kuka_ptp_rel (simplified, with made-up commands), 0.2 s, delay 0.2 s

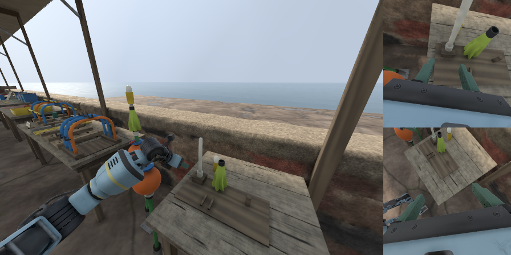R joints 13 134 33 90 -30 67 -42, 523 -290 492, 36 46 -81, 86 -50 11, 110. L joints 79 44 -34 97 -130 72 17, 673 299 200, 69 -20 -70, -26 -97 2, 56. Torso joints 380. Base. Head 24 20. Camera 209 38 583, 86 38 -34, 41 -91 0

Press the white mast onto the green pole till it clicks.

L: PTP_REL {A1 1.18, A2 -4.92, A3 -1.81, A4 -8.60, A5 -2.19, A6 -5.48, A7 -2.77}
